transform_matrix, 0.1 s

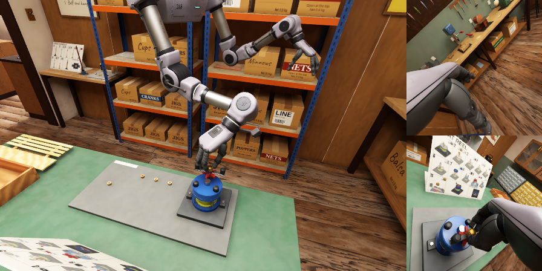R 438 -356 169, -4 -8 -100, -47 -88 9, 15, tips 14 31 124, 22 61 125, 5 61 125, -12 41 57, -28 40 51. L 532 325 354, 0 0 -100, -100 0 0, 96, tips 15 12 123, 26 -105 124, 5 -106 125, -16 -106 122, -40 -102 103. Base. Camera 679 -793 612, -45 71 -55, 83 55 4
right matrix: 0.883 -0.468 -0.036 0.438 -0.469 -0.879 -0.081 -0.356 0.007 0.088 -0.996 0.169; gripper: 0.015; thumb: 0.014 0.031 0.124; index: 0.022 0.061 0.125; middle: 0.005 0.061 0.125; ring: -0.012 0.041 0.057; little: -0.028 0.040 0.051
left matrix: 0.000 -1.000 0.002 0.532 -1.000 0.000 -0.001 0.325 0.001 -0.002 -1.000 0.354; gripper: 0.096; thumb: 0.015 0.012 0.123; index: 0.026 -0.105 0.124; middle: 0.005 -0.106 0.125; ring: -0.016 -0.106 0.122; little: -0.040 -0.102 0.103
base: 0.000 0.000 0.000

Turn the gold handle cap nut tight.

right matrix: 0.985 -0.173 -0.015 0.437 -0.173 -0.981 -0.082 -0.356 -0.001 0.083 -0.997 0.172; gripper: 0.016; index: 0.022 0.062 0.125; middle: 0.005 0.062 0.125; little: -0.027 0.040 0.051
left matrix: 0.001 -1.000 0.001 0.531 -1.000 -0.001 -0.001 0.326 0.001 -0.001 -1.000 0.354
